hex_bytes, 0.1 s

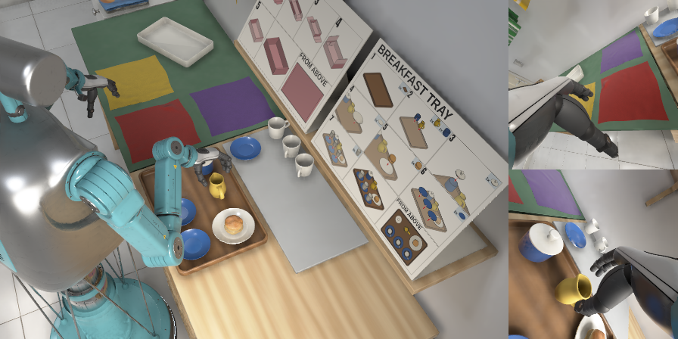R -137 1293 1044, 24 96 -12, 76 -10 65, 66, tips 15 6 124, 22 87 126, 4 87 126. L -504 1191 1262, 0 100 0, -57 0 -82, 96, tips 15 12 123, 21 -106 124, 4 -106 125. Base. Camera 1392, -1 77 64, 100 1 0

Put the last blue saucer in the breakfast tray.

7CF7E678981685D7B14F2800800800800800800800800800800800800800800800000800800800800800800800800800800800800
